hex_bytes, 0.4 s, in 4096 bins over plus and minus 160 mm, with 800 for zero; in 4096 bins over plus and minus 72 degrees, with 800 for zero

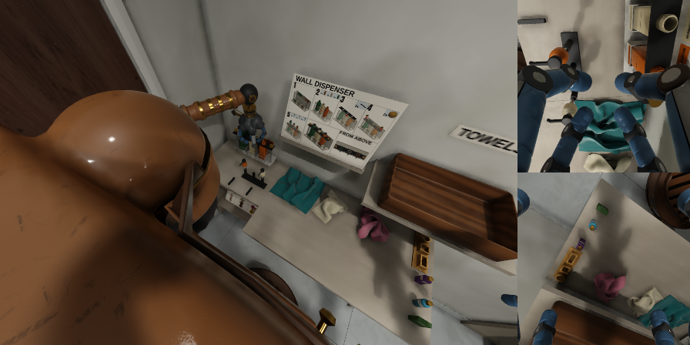R 641 478 -78, 0 100 0, -70 0 71, 195, tips 0 -110 179, 109 0 179, 0 109 179, -109 0 179. L -36 672 721, 3 100 6, -17 -6 98, 43, tips 0 31 178, 32 0 179, 0 -32 179, -32 0 178. Base. Head 45 53. Camera 946, 0 80 60, 100 0 0

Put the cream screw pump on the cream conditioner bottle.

8007FC8018008008000008008008008008008008008008008008008006FB3A68878328357D7C7D800800800800800800800800800800800800800800800800800
